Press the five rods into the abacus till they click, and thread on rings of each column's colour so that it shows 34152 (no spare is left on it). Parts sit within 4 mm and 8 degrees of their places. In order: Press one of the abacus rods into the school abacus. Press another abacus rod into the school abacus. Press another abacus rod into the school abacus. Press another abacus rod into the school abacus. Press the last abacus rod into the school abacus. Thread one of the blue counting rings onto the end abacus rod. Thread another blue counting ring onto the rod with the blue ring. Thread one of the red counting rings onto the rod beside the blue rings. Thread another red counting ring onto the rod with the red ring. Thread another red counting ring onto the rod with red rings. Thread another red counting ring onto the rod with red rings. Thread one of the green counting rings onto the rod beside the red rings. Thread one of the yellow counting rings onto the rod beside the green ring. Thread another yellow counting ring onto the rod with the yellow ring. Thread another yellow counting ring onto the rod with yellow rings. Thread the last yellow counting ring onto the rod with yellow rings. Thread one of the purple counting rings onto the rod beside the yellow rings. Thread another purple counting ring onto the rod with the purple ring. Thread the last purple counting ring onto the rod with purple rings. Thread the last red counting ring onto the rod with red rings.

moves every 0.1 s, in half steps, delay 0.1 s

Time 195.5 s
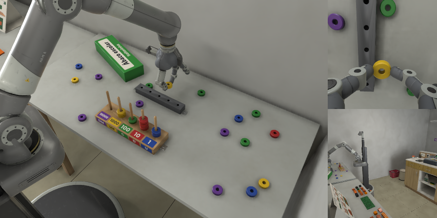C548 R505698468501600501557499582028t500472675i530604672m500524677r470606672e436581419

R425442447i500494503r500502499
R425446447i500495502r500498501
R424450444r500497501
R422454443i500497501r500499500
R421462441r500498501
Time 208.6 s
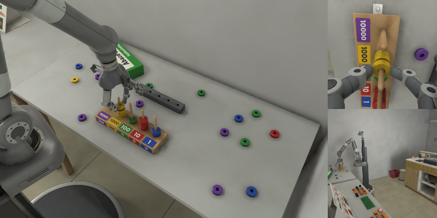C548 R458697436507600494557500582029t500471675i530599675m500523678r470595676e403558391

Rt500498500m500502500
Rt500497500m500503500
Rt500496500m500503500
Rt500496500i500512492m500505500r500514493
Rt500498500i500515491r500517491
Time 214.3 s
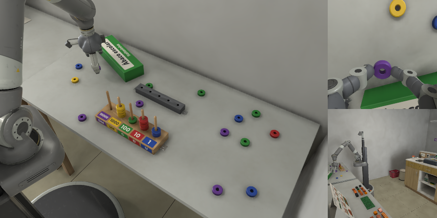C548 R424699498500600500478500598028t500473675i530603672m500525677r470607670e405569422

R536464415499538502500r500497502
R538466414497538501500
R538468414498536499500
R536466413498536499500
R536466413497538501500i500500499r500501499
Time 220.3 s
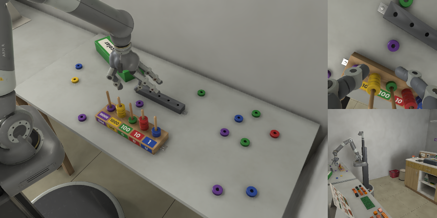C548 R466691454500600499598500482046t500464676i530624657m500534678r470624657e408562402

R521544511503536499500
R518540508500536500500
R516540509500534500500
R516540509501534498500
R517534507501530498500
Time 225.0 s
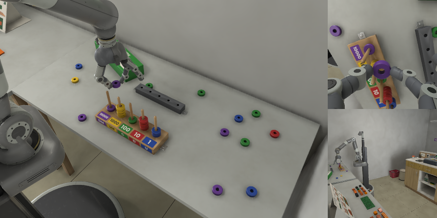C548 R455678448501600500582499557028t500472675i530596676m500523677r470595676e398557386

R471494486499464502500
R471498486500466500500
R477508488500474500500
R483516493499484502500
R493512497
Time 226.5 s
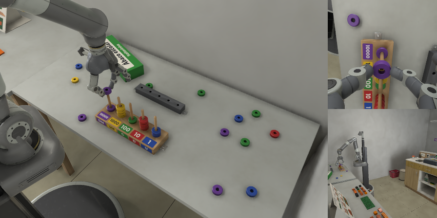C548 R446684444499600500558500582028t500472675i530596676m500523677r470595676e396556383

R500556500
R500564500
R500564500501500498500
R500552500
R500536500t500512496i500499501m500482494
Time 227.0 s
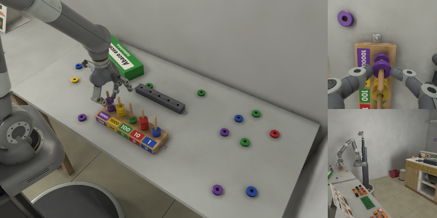C548 R446699444500600500558500582028t500472675i530596676m500524677r470595676e402558393

R500520500t500504499i500499500m500494498
R500510500t500499500i500500499m500501500
Rt500498500i500501500m500502500
Rt500497500i500501500m500503500
Rt500497500
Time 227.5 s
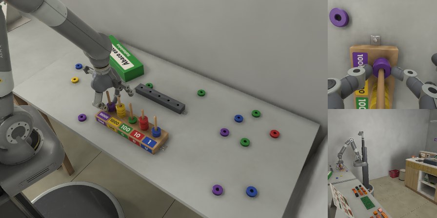C548 R446705444500600500558500582033t500470675i530596675m500526678r470595676e405560397

Rt500497500m500502500
R499496497t500496500i500509495m500505500r500510495
R499480497i500517491m500506500r500517491
R500460500i500517490r500519489
R500432500i500516489r500515490
R504410500500498500500i500513490r500511492
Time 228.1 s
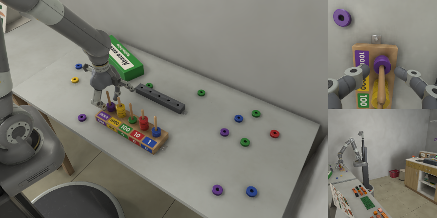C548 R446700444500600500557500582044t500465675i530610668m500533678r470610669e403558393

R521406496500494500500t500499500i500510492r500509492
R543420490497492501500r500506494
R571448486497490501500r500505496
R592472482499490502500r500503497
R603488478499490502500i500501499r500503497
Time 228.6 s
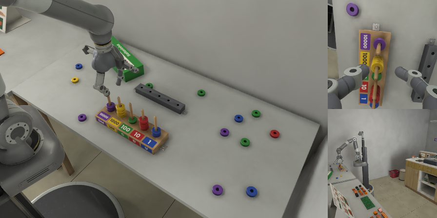C548 R455679442500600500552499585046t500464675i530624658m500534678r470619662e397556383

R603496476498490499500r500505496
R601504477499490497500r500503497
R600510479501490498500
R600518479500490500500r500505496
R600524479500490500500
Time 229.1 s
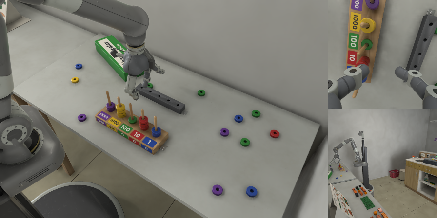C548 R483678436500600500544500590046t500464675i530625657m500534678r470618662e410559392

R597532480501492498500
R594536479501492498500r500505496
R594538479501490498500
R593538480501490498500r500502498
R593538480502492496500
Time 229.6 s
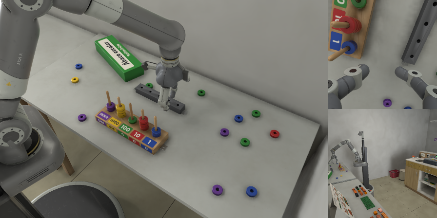C548 R510687429499600500535501594046t500464675i530625657m500534678r470624657e430569400

R593540480502492496500
R593540480499490497500e570556514
R593538480499490497500e569560512
R594538483501490498500
R593538480501490498500
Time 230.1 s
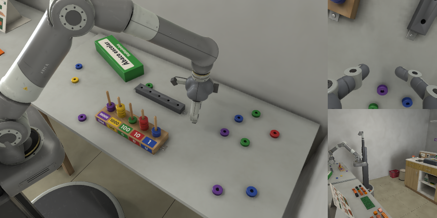C548 R536698423499600499526501596046t500464675i530625657m500534678r470625657e451584403

R593540480501492498500
R588538483502492496500
R569528486502492496500
R545518491
R522508499501498498500
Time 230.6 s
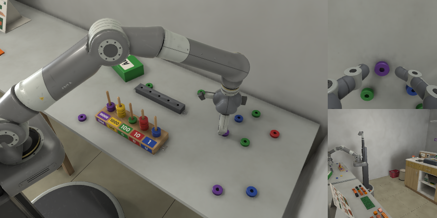C548 R560708417499600500518500598046t500464675i530625657m500534678r470625657e469605401

R506502500
hold
hold
hold
hold
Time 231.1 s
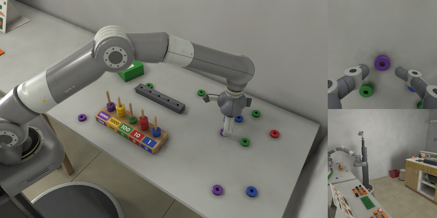C548 R562709417500600500517500599046t500464675i530625657m500534678r470625657e471608400

R500512500
R502524501
R502532501
R499530502t500503500m500497500
R497522501t500504500m500496500
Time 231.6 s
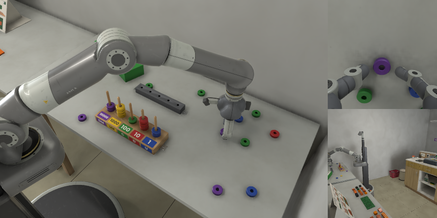C548 R563715417500600500517500599046t500464675i530625657m500534678r470625657e472610401

R500512500
R500504500t500504501m500496501
R500502500t500504501m500496501
Rt500504500m500496500
Rt500505500m500494500
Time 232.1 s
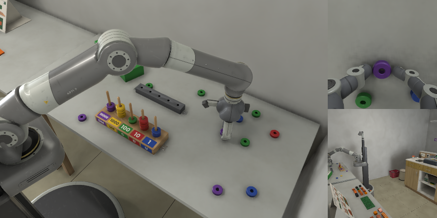C548 R563717417500600500517500599036t500469676i530625657m500528678r470625657e472611401

Rt500506500m500494500
Rt500501500m500499500
Rt500507497i500497503m500489496r500496503
Rt500513495i500493506m500480492r500493506
R499500502t500518493i500493506m500474489r500493506
R497484503t500517494i500492506m500475490r500492506
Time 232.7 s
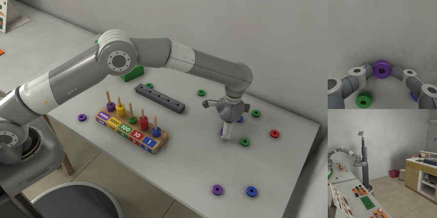C548 R563717417500600500517500599030t500471675i530620661m500525677r470620661e472612401

R490466502500502500500i500492506r500492506
R465454507500506500500i500492506r500492506
R434452513500510500500i500492505r500492505
R414452518500510500500i500492505r500492505
R409458520500510500500i500492505r500492505
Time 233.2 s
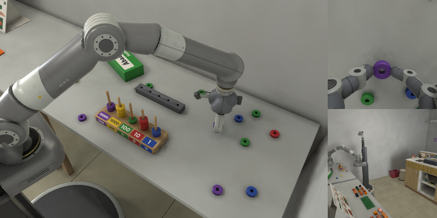C548 R552707420500600500522500597029t500472675i530608669m500525677r470608669e465600402

R410462519499510502500i500492505r500492505
R407462520499510502500
R407460520499510502500
R407460520499510502500
R410462519499510502500
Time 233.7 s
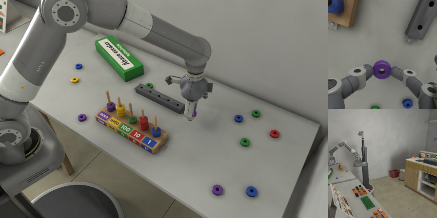C548 R527696426501600500532499595029t500472675i530600675m500525677r470599675e445579403

R410462519499510502500
R409462520499510502500
R409462520498508504500
R407462520498508504500
R407464520499510502500
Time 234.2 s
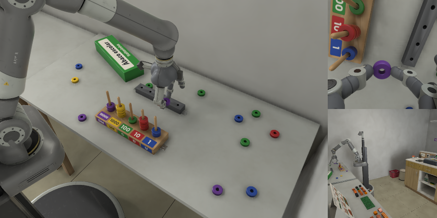C548 R501685431501600500540500592029t500472675i530599675m500525677r470599675e425566399

R407468520499510502500
R406474521499510502500
R404480523499510502500
R402484522499510502500
R403488520499510502500
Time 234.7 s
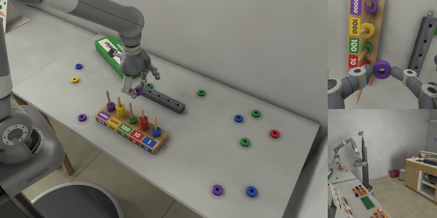C548 R475678437501600500549500587029t500472675i530599675m500525677r470599675e406558390

R405492521499510502500
R405496521501510503500
R409500520501508503500
R434510513499506502500
R462518508
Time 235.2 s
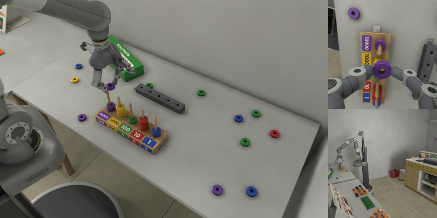C548 R449677443501600500556499583029t500472675i530599675m500525677r470599675e394556380

R485512505
R497504501
hold
hold
R500508500
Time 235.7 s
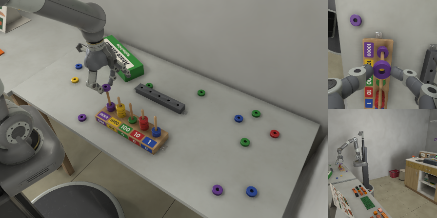C548 R446679444500600500557500582029t500472675i530599675m500525677r470599675e394556380

R500516500
R502520501
R502520501
R500528500
R500538500
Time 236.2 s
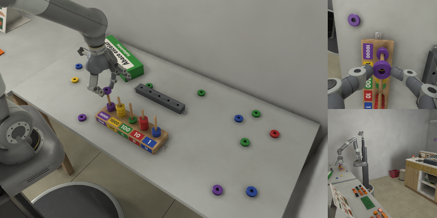C548 R446684444500600500557500582029t500472675i530599675m500525677r470599675e395556383

R500554500
R500564500
R500558500
R500544500t500512496m500480493
R500524500t500504499m500493498
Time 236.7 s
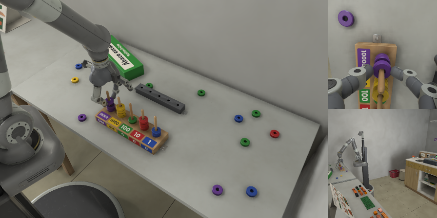C548 R446699444500600499557501582029t500472675i530599675m500525677r470599675e402558392

R500510500t500499500m500501500
Rt500498500m500502500
Rt500497500m500503500
R500500500t500497500m500503500
Rt500497500
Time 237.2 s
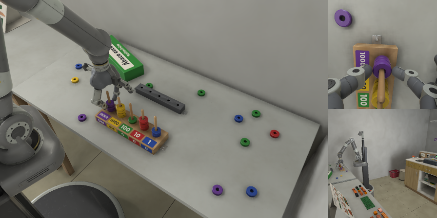C548 R446701444500600500557500582036t500469675i530599675m500528678r470599675e403559394

Rt500499500i500510494m500503500r500511494
R500496500t500499500i500515491r500515491
R500486500i500515490r500513491
R501470498i500512491r500507495
R501446498t500499500r500512490
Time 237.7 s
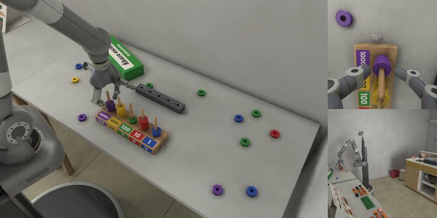C548 R446699444500600500557500582041t500467675i530614666m500531678r470612668e403558393

R500430500r500513489
R500424500r500509492
R500428500i500506495
R500446500r500503497
R500466500i500504497
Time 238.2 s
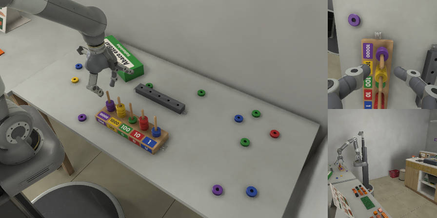C548 R446680444500600500557500582042t500466675i530616664m500531678r470620662e395556381

Ri500505496r500503497
R500496500i500505496r500503497
R500500500i500505495r500503497
Ri500504496r500503497
Ri500504496r500504496 B500500499
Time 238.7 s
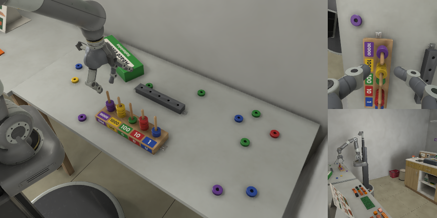C548 R446677444500600500557500582042t500466675i530621660m500531678r470616664e393555379

B500500494
Rr500506495 B500500485
B500500474
B500500464
Rr500505496 B500500455
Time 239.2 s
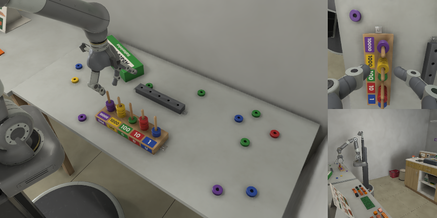C548 R450677440500600500562500579042t500466675i530621660m500531678r470618663e394555379

R503500499r500505496 B500500447
Rr500505496 B500500440
Rr500504496 B500500434
B500500429
B500500425
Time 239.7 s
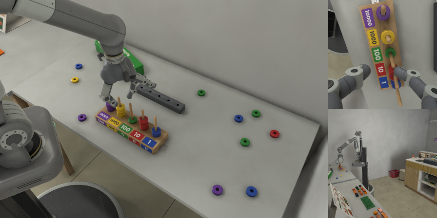C548 R466678421500600500578500563042t500466675i530621660m500531678r470623658e397556375

B500500423
R501500498500502500500 B500500422
B500500422
B500500424
B500500427
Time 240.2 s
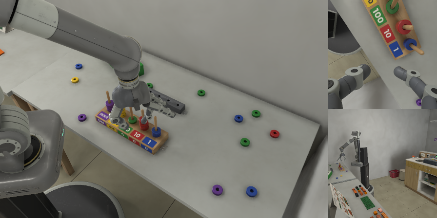C548 R479678392500600500593500536042t500466675i530621660m500531678r470624657e399556369

B500500431
B500500437
R499500502 B500500444
B500500451
B500500459
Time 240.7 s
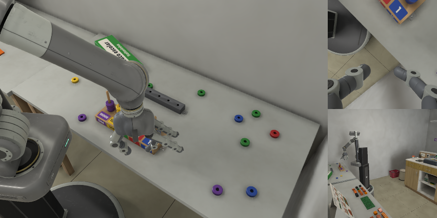C548 R483678367500600500599500512042t500466675i530621660m500531678r470624657e400556363

B500500469
R499498502 B500500479
B500500489
R499500502500498500500 B504500497
B514500500
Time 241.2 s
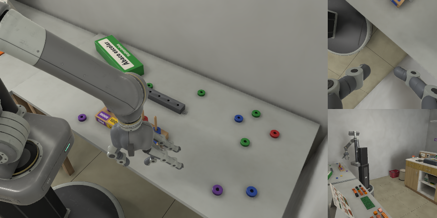C548 R483677357500600500600500504042t500466675i530621660m500531678r470624657e399555360

B529500501
B542500501
B551500500
B556500500
B556500500
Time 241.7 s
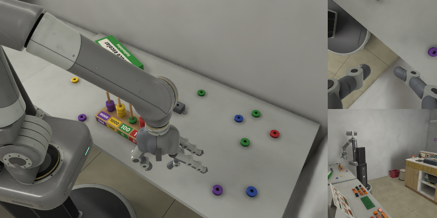C548 R503677353500600500600500504042t500466675i530621660m500531678r470624657e416555357

B551500500
B543500500
B530500500
B515500500
hold
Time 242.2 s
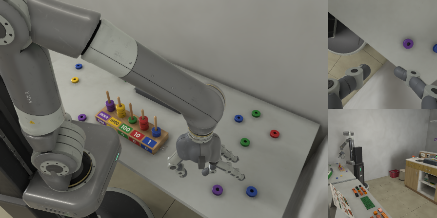C548 R526678348499600500600501504042t500466675i530621660m500531678r470624657e441556351

hold
hold
hold
R515506511500496500500t500497500m500503500
R530512526500490500500
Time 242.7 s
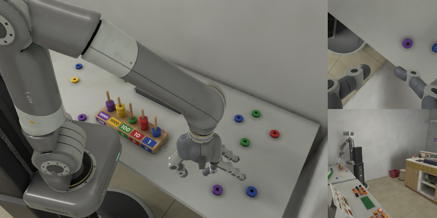C548 R526678348500600500600500505042t500466675i530621660m500531678r470624657e442556351

R554520542500484500500
R568526555500478500500
R577528560500476500500
R578528561501476498500
R578528563501476498500
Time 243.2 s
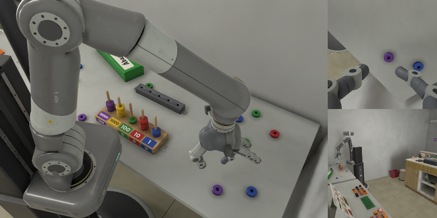C548 R543684362499600500597501523047t500464675i530621660m500534678r470624657e460559354

R578528563501476498500
R580530562501476498500
R580530562501476498500
R578528561502476496500
R578528563502476496500
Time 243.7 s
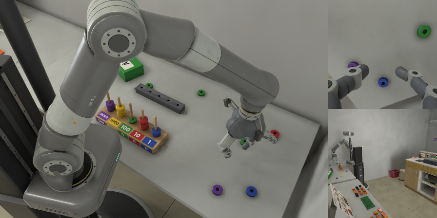C548 R565692379498600500589501545047t500463675i530621660m500534678r470624657e483569360

R578528561501476498500
R580530562501476498500
R580530562501476498500
R578528561501476498500
R578528561502476496500
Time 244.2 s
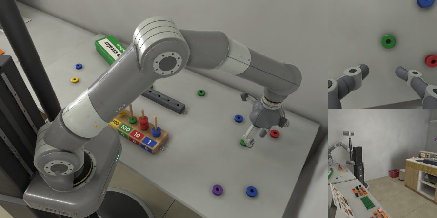C548 R587700396498600500577501564047t500463675i530621660m500534678r470624657e503585367

R578528561502476496500
R572526556501478498500
R568524550501478498500
R556520543501482498500
R543514533501488498500
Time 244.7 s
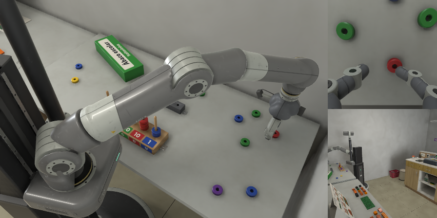C548 R607708411499600500561501579047t500463675i530621660m500534678r470624657e518610376

R526508520502492496500
R512504507
hold
hold
hold
